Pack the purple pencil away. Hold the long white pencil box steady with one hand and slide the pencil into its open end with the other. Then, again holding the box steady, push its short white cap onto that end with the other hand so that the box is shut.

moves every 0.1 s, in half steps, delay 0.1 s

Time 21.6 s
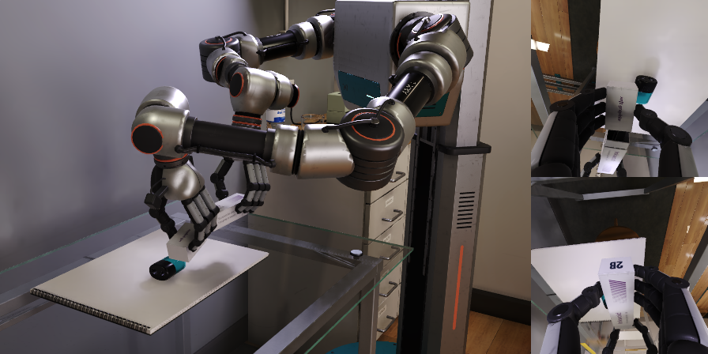C516 R487601551487597478585500447035t500472645i523525647m500525646r477525647e474539647 L467604514510598519408502540035t500528645i523475647m500475647r477475647e542558488

L501492502490500503500
L500492500490500503500
L500494500493500500500
L501494502494500499500
L502496506
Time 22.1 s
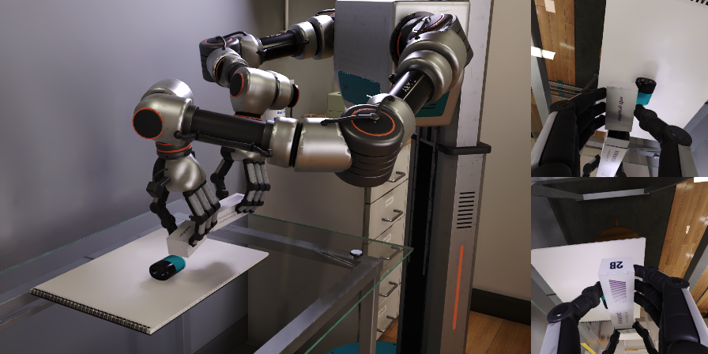C516 R487601551487597478585500447035t500472645i523525647m500525646r477525647e474539647 L467602514509599511408504539035t500528645i523475647m500475647r477475647e542557488

L504498509
L504500509
L502500506
L499498506
L498496504
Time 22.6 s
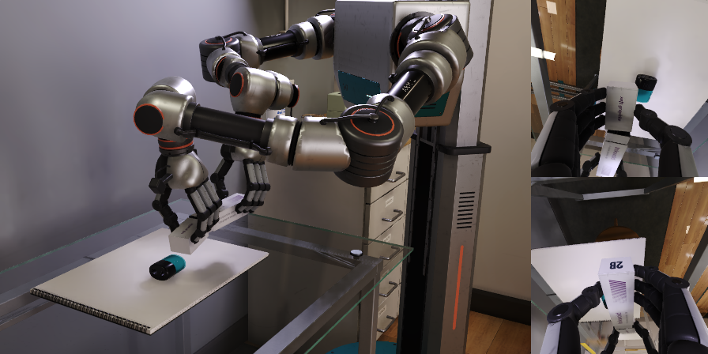C516 R487601551487597478585500447035t500472645i523525647m500525646r477525647e474539647 L468601516509599510408504539035t500528645i523475647m500475647r477475647e541557488

Ri500488497m500488497 L497494502498500501500
L497494502497502502500e498488497
L498496507494506505500e499478491
L499494508489510505500
L500494510488512507500
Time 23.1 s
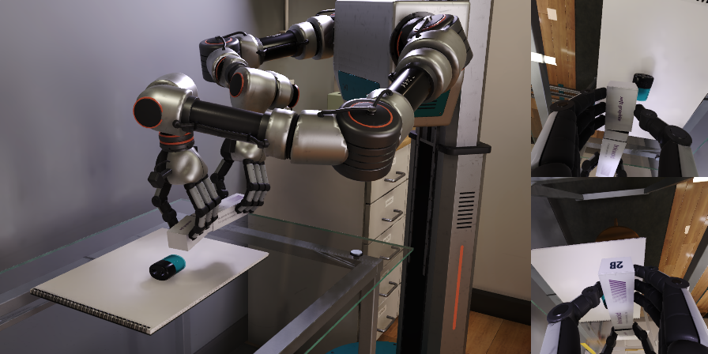C516 R487601551486597478585500447035t500472645i523525647m500525646r477525647e474539647 L467600517506600504410504543035t500528645i523475647m500475647r477475647e541554487

L501494509488512507500
L501496509488512507500
L502496506490510507500
L503498508
L505502506
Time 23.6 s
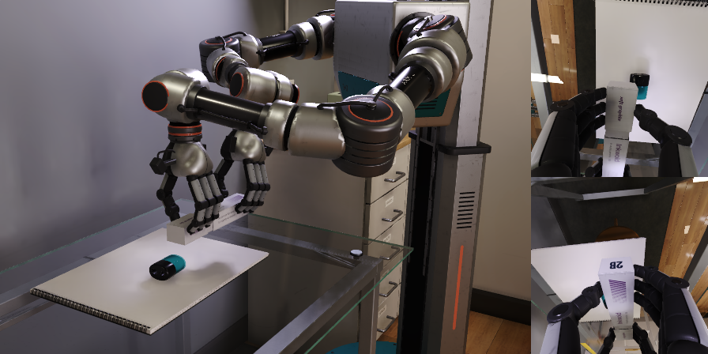C516 R487601551487597478585500447035t500472645i523524647m500525646r477525647e474539647 L467599519500600495414503551035t500528645i523475647m500475647r477475647e541553486

L506502508
L507502510
L508500511
L508500511
L507500510
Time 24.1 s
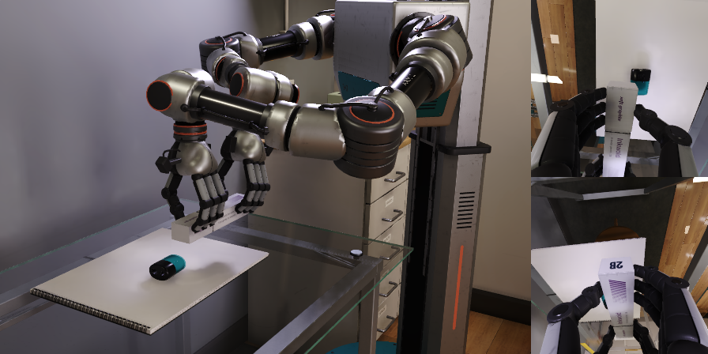C516 R487601551487597478585500447035t500472645i523524647m500525646r477525647e474539647 L470599522500600495414503551035t500528645i523475647m500475647r477475647e542553486

L506500508500500500500
L505500511
L505502511
L504502509
L504502509
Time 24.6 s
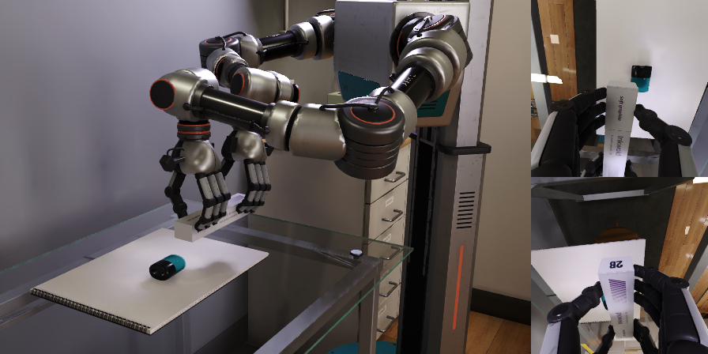C516 R488602552487597478585500447035t500472645i523524647m500525646r477525647e474539647 L470599523500600494414503551035t500528645i523475647m500475647r477475647e542553486

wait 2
Lt500484495i500510497m500510497r500509497
Lt500494499i500503499m500503499r500503499
Lt500501500i500499500m500499500r500499500
Lt500501500i500499500m500499500r500499500
L502500503500500500500t500502500i500498500m500498500r500498500
Lt500502500i500498500m500498500r500498500
